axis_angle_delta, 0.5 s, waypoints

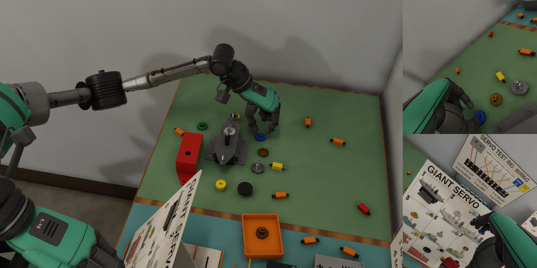R 486 -104 1053, 0 0 -100, 100 0 0, 96, tips 15 -12 123, 21 106 124, 4 106 125, -13 107 122, -28 104 102. L 697 445 839, 4 0 -100, -100 -1 -4, 8, tips 15 -31 124, 16 -63 125, 7 -43 74, -9 -40 66, -21 -39 59. Base. Camera 727 -357 1645, -16 67 -72, 98 22 -1

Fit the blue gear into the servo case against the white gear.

right position: 0.0 0.0 0.0
left position: 0.0 0.3 -2.1; gripper: 0.8; thumb: 0.0 0.0 0.0; index: 0.0 0.0 0.0; middle: 0.0 0.0 0.0; ring: 0.0 0.0 0.0; little: 0.0 0.0 0.0
base: 0.0 0.0 0.0
